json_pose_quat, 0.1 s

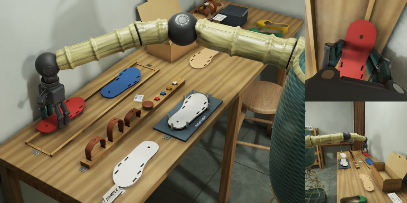R 971 99 26, 1 0 -100, 98 -18 1, 73. Base. Camera 41 1175 1080, 36 -73 -58, -90 -44 0
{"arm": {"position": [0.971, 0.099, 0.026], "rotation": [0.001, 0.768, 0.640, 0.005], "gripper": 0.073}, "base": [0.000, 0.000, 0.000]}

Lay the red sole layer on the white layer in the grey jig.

{"arm": {"position": [0.971, 0.098, 0.030], "gripper": 0.064}}
